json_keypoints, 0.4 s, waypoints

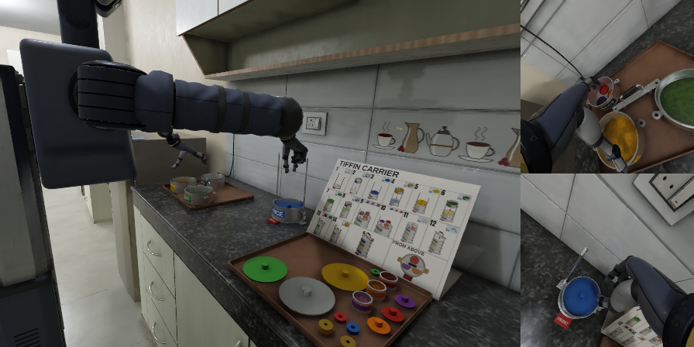R 699 -33 210, -1 2 -100, 99 11 -1, 17, tips 16 24 125, 15 69 126, 6 43 72, -10 41 63, -21 39 58. L 512 498 131, 4 0 -100, -100 3 -4, 96, tips 15 36 106, 21 -130 107, 4 -131 108, -12 -131 104, -30 -124 85. Base. Camera -26 -742 426, 61 76 -23, 78 -62 4
{"right": {"points": [700.7, -35.5, 329.5, 680.6, -34.6, 209.8, 717.2, -30.6, 209.3], "thumb": [15.5, 24.4, 124.6], "index": [15.1, 69.1, 125.7], "middle": [6.4, 43.4, 71.9], "ring": [-10.0, 41.0, 62.6], "little": [-21.2, 38.9, 58.5]}, "left": {"points": [506.4, 497.7, 251.0, 453.8, 499.5, 128.5, 569.7, 495.9, 133.7], "thumb": [15.4, 36.2, 106.3], "index": [21.4, -129.9, 107.0], "middle": [4.5, -130.7, 107.8], "ring": [-12.1, -131.4, 103.9], "little": [-30.3, -124.1, 84.5]}, "base": [0.0, 0.0, 0.000]}

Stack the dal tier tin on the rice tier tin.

{"right": {"points": [657.4, -87.4, 400.3, 636.7, -85.2, 280.7, 673.8, -85.9, 280.0], "thumb": [15.5, 24.0, 124.7], "index": [14.9, 68.6, 125.7], "middle": [6.1, 43.3, 74.2], "ring": [-10.0, 40.9, 65.2], "little": [-21.2, 38.8, 59.5]}, "left": {"points": [484.8, 535.2, 201.8, 432.3, 536.9, 79.4, 548.1, 533.2, 84.5], "thumb": [15.5, 36.3, 106.2], "index": [21.3, -130.0, 107.0], "middle": [4.5, -131.4, 107.1], "ring": [-11.9, -131.7, 103.5], "little": [-30.5, -125.7, 83.5]}, "base": [-0.1, 0.0, 0.000]}
